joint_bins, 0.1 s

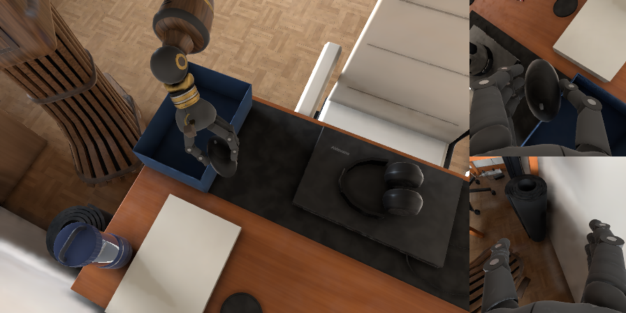R joints -67 45 130 -21 -10 128, 256 -278 -3, 71 32 -63, 47 -88 9, 126, tips 0 -75 145, 23 74 147, 0 74 147, -23 74 147. L joints -11 73 124 39 -62 115, 535 452 183, 64 13 -76, -16 -94 -31, 57, tips 0 28 149, 23 -47 147, 0 -47 147, -23 -44 150. Torso joints 702. Camera 827 432 891, -36 8 -93, 34 94 -5

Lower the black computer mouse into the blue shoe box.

128 128 128 129 128 127 255 128 128 128 128 128 128 128 128 128 128 128 128 120 129 140 117 123 147 85 128 128 128 128 128 128 128 128 128 128 128 128 128
